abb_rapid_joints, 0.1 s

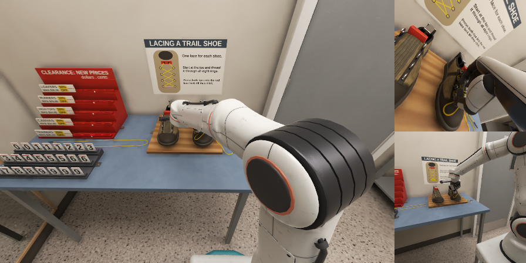R joints -27 9 107 -80 49 69, 686 149 90, 26 -23 -94, 93 -21 31, 3, tips 23 50 153, 25 86 157, 9 63 103, -14 58 93, -30 56 84. Torso joints 310. Base. Camera 27 158 587, 78 1 -63, 2 -100 0
MoveAbsJ [-26.7,9.0,107.3,-80.1,49.4,69.1], vmax, fine, tool0;
g_MoveTo 3.0;
Set_thumb [22.9,50.0,153.1];
Set_index [25.2,85.8,157.2];
Set_middle [8.7,62.8,103.3];
Set_ring [-14.3,57.6,93.3];
Set_little [-30.3,55.6,84.5];
Set_torso [309.6];
Set_base [0.0,0.0,0.0];

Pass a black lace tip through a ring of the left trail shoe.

MoveAbsJ [-26.8,8.4,107.7,-80.3,49.7,69.0], vmax, fine, tool0;
g_MoveTo 9.2;
Set_thumb [25.3,43.5,155.9];
Set_index [24.9,85.2,157.2];
Set_middle [8.7,61.8,105.2];
Set_ring [-14.4,57.7,92.7];
Set_little [-29.8,55.6,84.7];
